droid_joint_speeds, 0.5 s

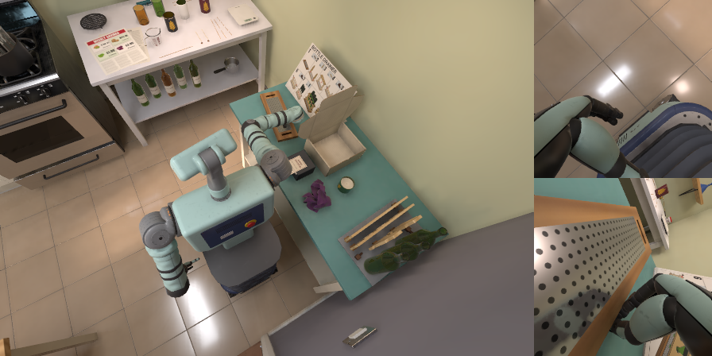R joints 75 12 118 85 -8 -70 -85, 462 -600 814, -4 -34 -94, 99 -14 0, 0, tips 12 34 103, 15 43 105, 5 37 58. L joints -29 12 -4 63 63 -35 59, 33 268 468, 15 -77 -62, -1 -63 78, 81, tips 13 10 103, 18 -89 104, 3 -90 105. Torso joints 251. Base. Camera -309 46 2036, 36 -24 -90, -47 -88 4

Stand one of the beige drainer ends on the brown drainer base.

[0.08, -0.24, 0.00, 0.22, -0.03, 0.11, 0.08, 1.00, 0.000, 0.000, 0.000, 0.000, 0.000, 0.000, 0.000, 0.000, 0.000, 0.00, 0.00, 0.00, 0.00, 0.00, 0.00, 0.00, 0.00, 0.000, 0.000, 0.000, 0.000, 0.000, 0.000, 0.000, 0.000, 0.000, 0.000, 0.000, 0.000, 0.000]
